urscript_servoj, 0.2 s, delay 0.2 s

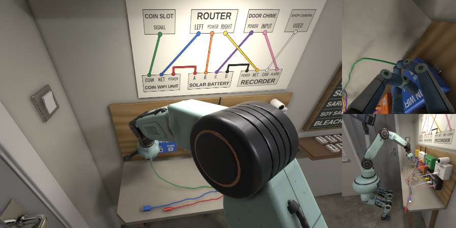R joints -26 27 88 -19 42 38, 544 230 875, 28 -1 -96, 96 0 28, 12, tips 0 28 100, 7 -1 144, -7 -1 144. Torso joints 159. Base. Head -8 34. Camera 68 198 1428, 82 -11 -56, -13 -99 0
servoj([-0.4537, 0.4702, 1.5299, -0.3295, 0.7327, 0.6596])
rq_move(234)
set_thumb([0.000, 0.028, 0.100])
set_index([0.007, -0.001, 0.144])
set_middle([-0.007, -0.001, 0.144])
set_torso([0.159])
set_base([0.000, 0.000, 0.0000])
set_head([-0.1317, 0.5947])

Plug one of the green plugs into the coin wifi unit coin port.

servoj([-0.4486, 0.4812, 1.5052, -0.3270, 0.7377, 0.6503])
rq_move(219)
set_index([-0.012, 0.000, 0.133])
set_middle([0.013, 0.001, 0.133])
set_head([-0.1308, 0.5968])
